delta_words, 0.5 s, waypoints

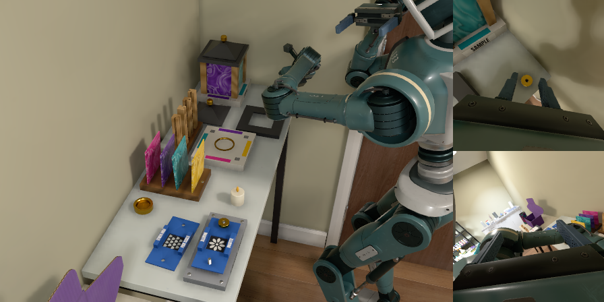R 340 533 1136, -64 7 -76, -73 25 64, 110. L 222 912 1490, -21 81 56, 93 -1 36, 43. Base. Camera 974, 0 63 77, 100 0 0

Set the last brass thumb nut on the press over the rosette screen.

L left 3 down 45 away 9 ccw 1 tipright 1 B500500500
